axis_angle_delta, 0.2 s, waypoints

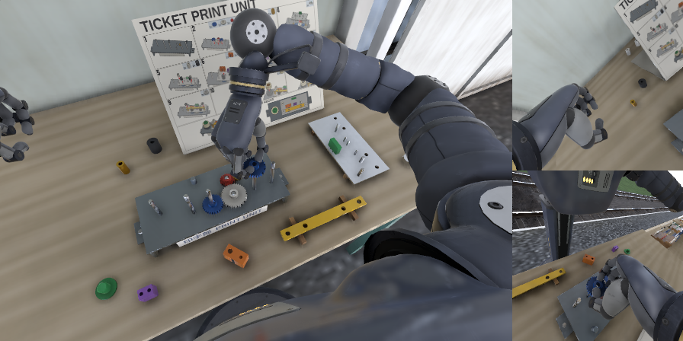R 360 -135 972, -24 -15 -96, -54 84 0, 6, tips 18 32 106, 18 61 108, 6 44 66, -10 42 58, -22 41 53. L 508 200 1052, 0 0 -100, -98 17 0, 11, tips 18 -29 106, 18 -65 108, 7 -44 74, -10 -40 66, -22 -39 60. Base. Head -25 57. Camera 125 -29 1369, 49 -23 -84, -42 -91 0

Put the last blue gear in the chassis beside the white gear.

right position: 0.0 0.0 -0.6; rotation: 0.80 -0.60 -0.08 0.5; gripper: 0.2; thumb: 0.0 0.1 -0.1; index: 0.1 -0.4 -0.2; middle: 0.0 0.0 -0.1; ring: 0.0 0.0 -0.1; little: 0.0 0.0 0.0
left position: 0.0 0.0 0.0; gripper: 1.0; thumb: 0.0 0.0 0.0; index: 0.0 0.0 0.0; middle: 0.0 0.0 0.0; ring: 0.0 0.0 -0.1; little: 0.0 0.0 0.0
base: 0.0 0.0 0.0
